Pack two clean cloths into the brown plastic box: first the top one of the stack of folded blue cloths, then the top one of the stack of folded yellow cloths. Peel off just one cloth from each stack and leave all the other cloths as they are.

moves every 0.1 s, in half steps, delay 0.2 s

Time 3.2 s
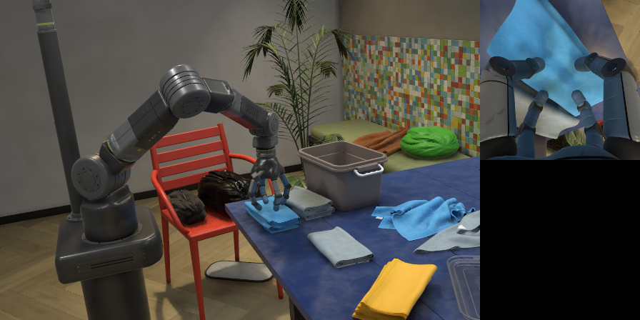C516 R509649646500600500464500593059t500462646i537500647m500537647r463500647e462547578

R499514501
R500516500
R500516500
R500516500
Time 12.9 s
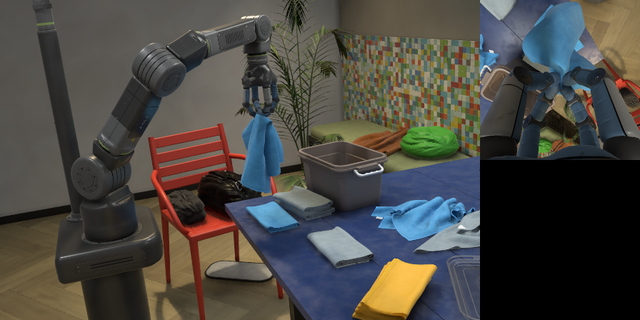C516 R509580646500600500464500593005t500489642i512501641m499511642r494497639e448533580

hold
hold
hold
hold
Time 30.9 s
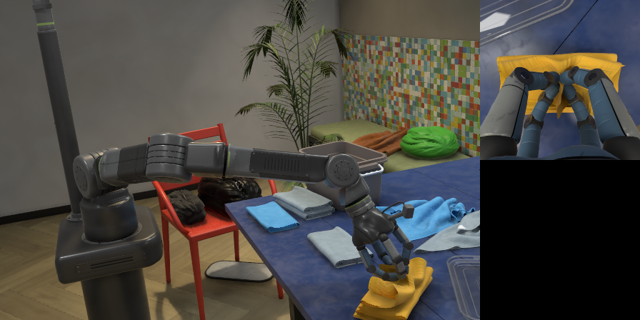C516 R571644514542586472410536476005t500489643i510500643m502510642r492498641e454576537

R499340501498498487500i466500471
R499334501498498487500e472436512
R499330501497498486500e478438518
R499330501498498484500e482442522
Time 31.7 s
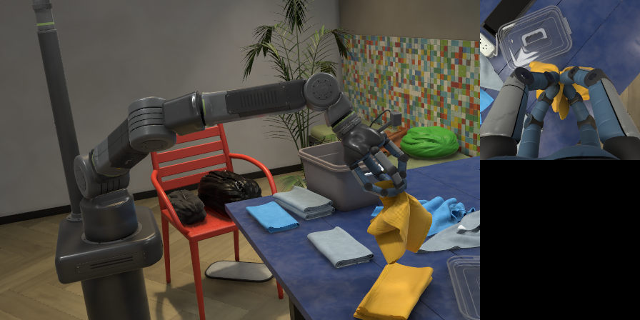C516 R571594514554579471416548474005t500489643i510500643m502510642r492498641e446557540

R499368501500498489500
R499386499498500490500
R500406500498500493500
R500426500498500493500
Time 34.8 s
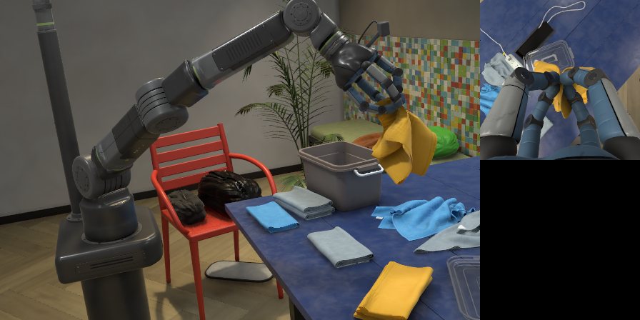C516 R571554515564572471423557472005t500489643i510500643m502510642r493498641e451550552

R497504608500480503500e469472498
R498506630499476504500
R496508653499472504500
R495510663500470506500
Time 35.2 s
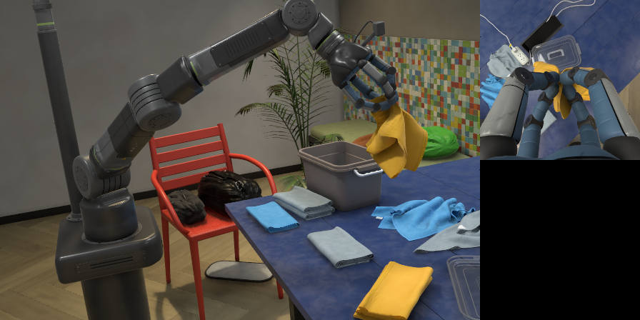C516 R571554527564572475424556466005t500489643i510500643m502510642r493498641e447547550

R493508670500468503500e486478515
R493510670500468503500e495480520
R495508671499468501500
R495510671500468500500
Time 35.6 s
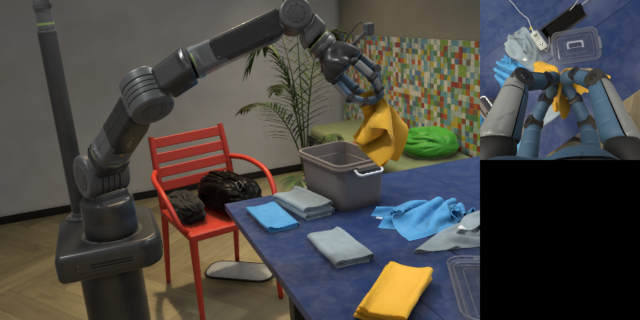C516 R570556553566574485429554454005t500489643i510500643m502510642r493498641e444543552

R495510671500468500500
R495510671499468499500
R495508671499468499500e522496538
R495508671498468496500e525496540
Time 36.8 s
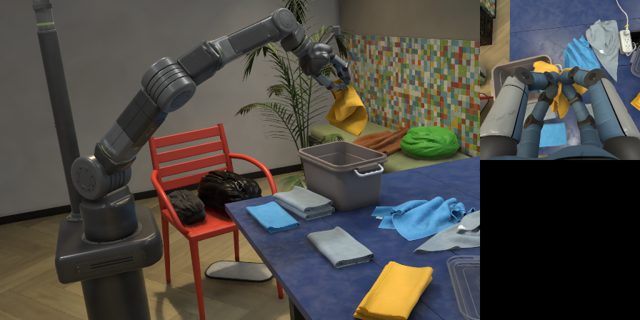C516 R567560639568570519466554423005t500489643i510500643m502510642r493498641e455541571

R494518649498474490500e532518574
R495530627497478494500
R497546596496482499500
R498562569493488504500
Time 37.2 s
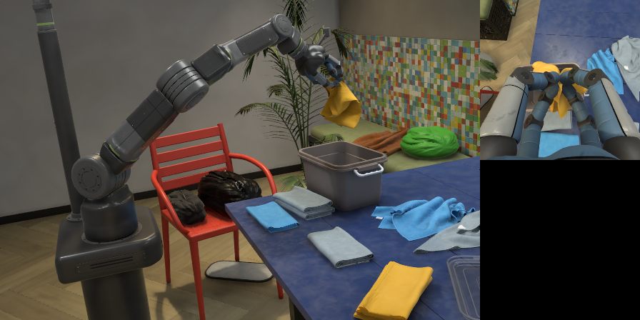C516 R566562666568566530482555419005t500489643i510500643m502510642r493498641e461545584

R501572540493492510500
R501580523493496513500
R503596506493498516500
R504614501491500519500e522534512
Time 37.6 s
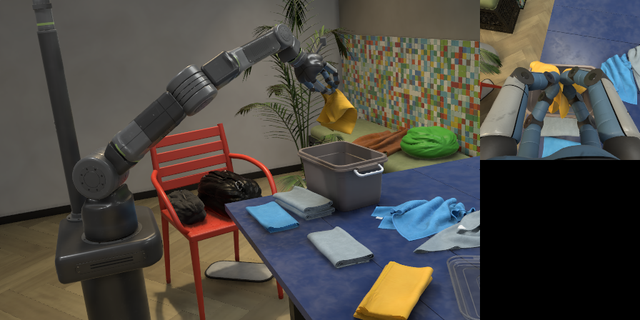C516 R565571679565569533488552415005t500489643i510500643m502510642r493498641e465549592

R508636497489500520500
R513652498489500520500
R517664500492498520500
R521664501499498518500
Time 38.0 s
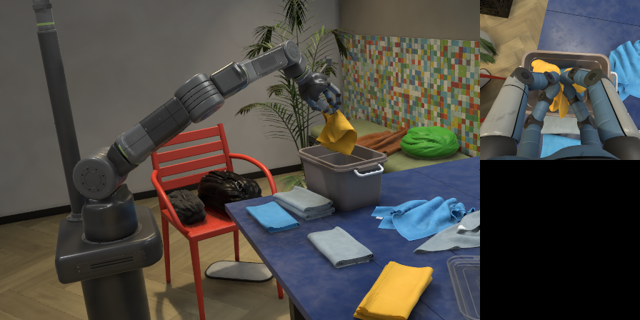C516 R565589680558576530484547413005t500489643i510500643m502510642r493498641e469555594

R521656504503496517500e533576509
R521642504507496515500e527574509
R521622504507496513500
R518604504507496510500
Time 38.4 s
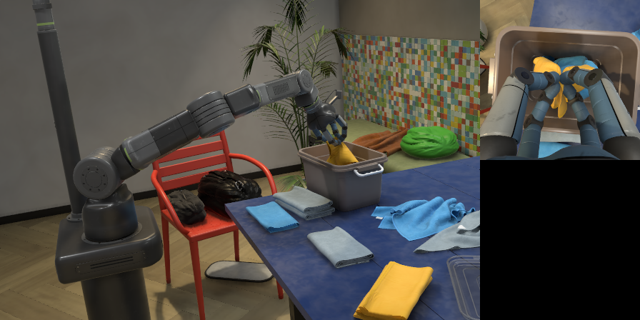C516 R568616680549583529480543412005t500489643i510500643m502510642r493498641e475567596

R513582504507496507500
R510562504506498505500
R506538503
hold
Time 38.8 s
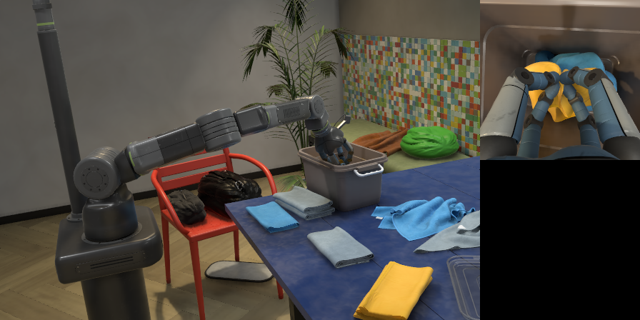C516 R571634681542584533479545413005t500489643i510500643m502510642r493498641e478578597

hold
R501502499
hold
hold
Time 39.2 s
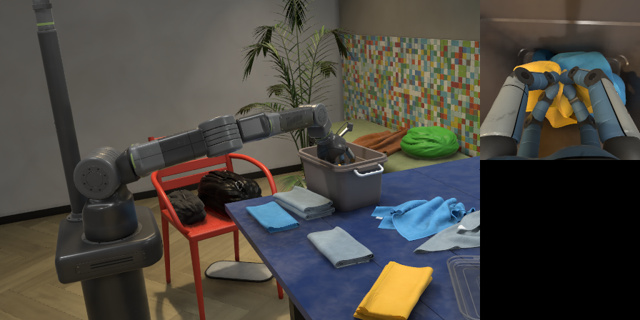C516 R572639682541584535479546414005t500489643i510500643m502510642r493498641e479581598

R500500500
Ri466500472
Rt500515490i476500483m498478485r519502486
R500498500t500496499i500500498m498501499r496502500
Rt500482503i518500503m498518504r479502505
Rt500480504i521501504m498522505r476502506
Ri520501504m499521505r477502505
Rt500494501i509501502m500510502r490500502
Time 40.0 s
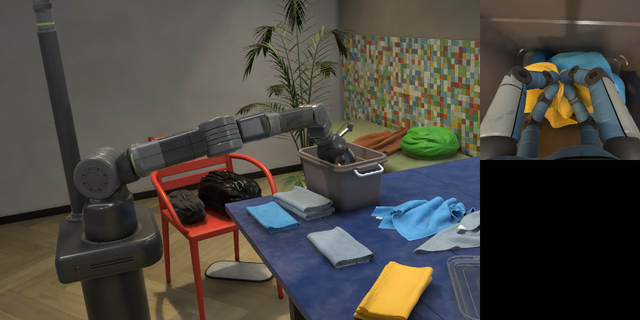C516 R572639681541584535479546414013t500484643i513499643m501513642r488499642e479581598

Rt500499500m500502501r497500501
Rm500499500r501500500
hold
Ri499500500
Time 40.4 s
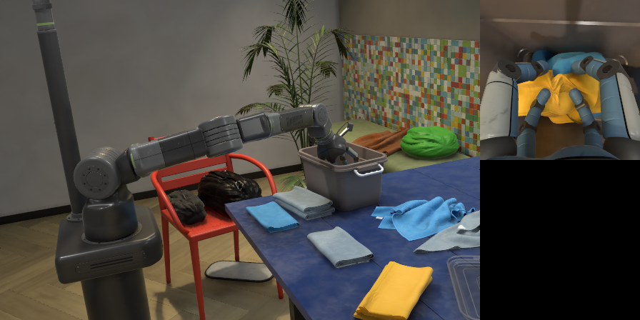C516 R572639681541584535479546414046t500469647i531500647m500531647r468500647e479581598

R500498500
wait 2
R500494500
R497482500499500499500
R494462497497502494500
R490434496494502492500
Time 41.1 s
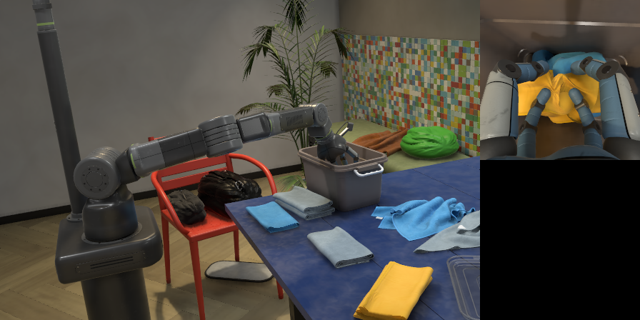C516 R572639681541584535479546414046t500469647i530500647m500531647r469500646e479581598

R487408493493504490500e483436492
R477382492490504490500
R470364488490504490500
R460362481489504495500
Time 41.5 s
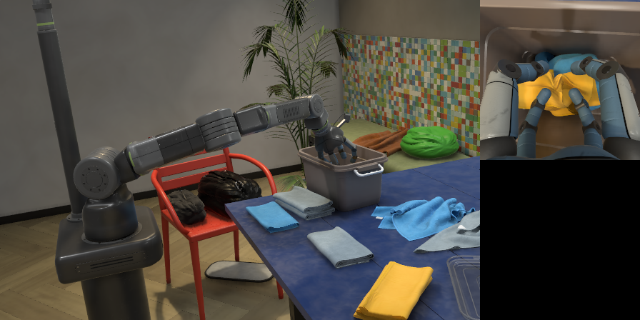C516 R571630681545584532479544413046t500469647i530500647m500531647r469500646e478575596

R453372477489504500500
R448390476489502506500
R450410477490500510500
R458430480493500510500e480462498
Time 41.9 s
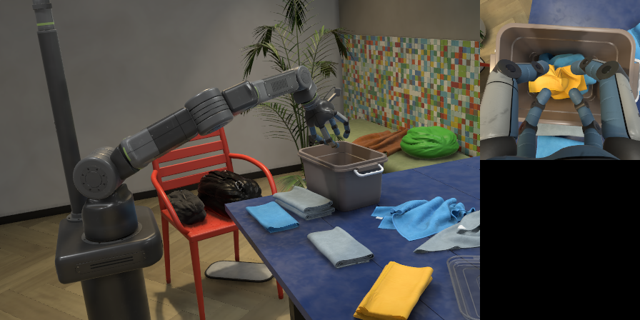C516 R565608678549583526479540411046t500469647i530500647m500531647r469500646e473562594

R467448483496500510500e483470500
R480468489
R490484493
hold
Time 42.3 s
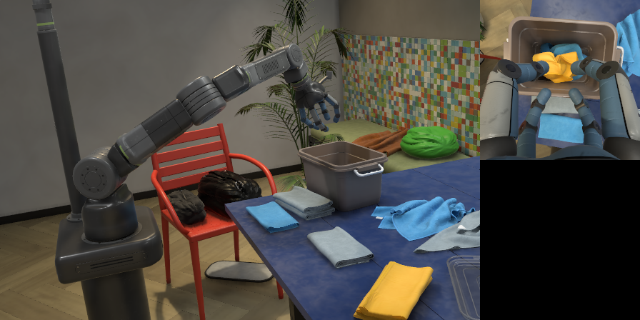C516 R558595674544587522477535409046t500469647i530500647m500531647r469500646e469555593

hold
hold
hold
hold
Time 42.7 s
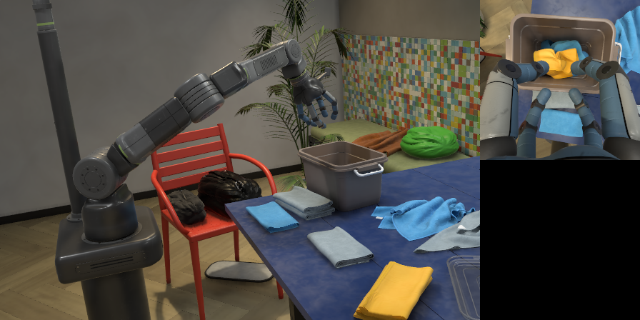C516 R556593673543588522476534409046t500469647i530500647m500531647r469500646e469554593

hold
hold
hold
hold
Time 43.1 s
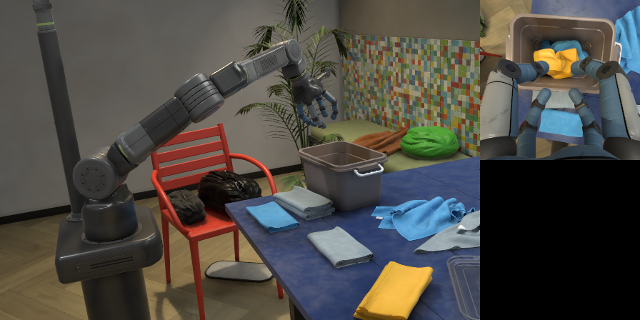C516 R556593673543588522476534409046t500469647i530500647m500531647r469500646e469554593

hold
hold
hold
hold
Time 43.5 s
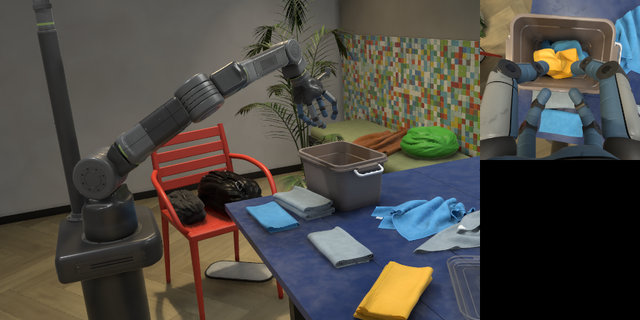C516 R556593673543588522476534409046t500469647i530500647m500531647r469500646e469554593

done
